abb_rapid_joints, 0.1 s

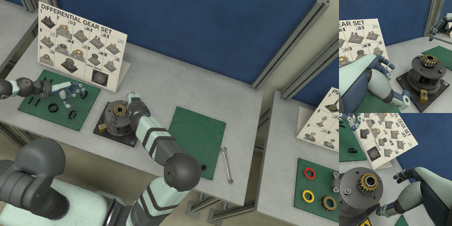R joints 155 18 39 119 24 -3 -14, 483 -47 1074, 5 9 -99, 91 40 8, 72, tips 13 -3 104, 20 82 105, 5 82 105, -8 34 55. L joints 132 75 52 123 28 -13 -25, 454 167 1044, -13 -74 -66, -98 18 0, 39, tips 12 -4 97, 13 -75 98, 6 -36 62, -8 -34 55. Torso joints 715. Base. Camera 33 -221 2039, 45 2 -89, 31 -94 13
T_ROB_R: MoveAbsJ [154.5,18.4,38.8,119.2,23.8,-3.4,-13.8], vmax, fine, tool0;
T_ROB_R: g_MoveTo 71.7;
T_ROB_R: Set_thumb [12.9,-2.8,104.2];
T_ROB_R: Set_index [20.1,81.5,105.5];
T_ROB_R: Set_middle [5.0,81.6,105.4];
T_ROB_R: Set_ring [-8.2,34.0,55.4];
T_ROB_L: MoveAbsJ [131.8,75.3,51.7,123.4,27.6,-13.3,-25.4], vmax, fine, tool0;
T_ROB_L: g_MoveTo 38.8;
T_ROB_L: Set_thumb [12.3,-4.0,96.7];
T_ROB_L: Set_index [12.6,-74.9,97.7];
T_ROB_L: Set_middle [5.5,-36.1,62.1];
T_ROB_L: Set_ring [-8.3,-33.9,55.2];
Set_torso [714.6];
Set_base [0.0,0.0,0.0];

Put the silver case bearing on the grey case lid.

T_ROB_R: MoveAbsJ [157.5,32.2,31.7,123.9,18.7,-2.2,-27.0], vmax, fine, tool0;
T_ROB_R: g_MoveTo 72.0;
T_ROB_R: Set_thumb [13.0,-2.9,104.2];
T_ROB_R: Set_index [20.1,82.4,105.5];
T_ROB_R: Set_middle [4.8,81.8,105.3];
T_ROB_R: Set_ring [-8.2,34.0,55.5];
T_ROB_L: MoveAbsJ [131.8,75.4,51.7,123.3,27.7,-13.4,-25.6], vmax, fine, tool0;
T_ROB_L: g_MoveTo 39.2;
T_ROB_L: Set_thumb [13.1,-3.8,97.5];
T_ROB_L: Set_index [12.7,-74.5,97.6];
T_ROB_L: Set_middle [5.6,-36.1,62.2];
T_ROB_L: Set_ring [-8.3,-33.7,55.2];
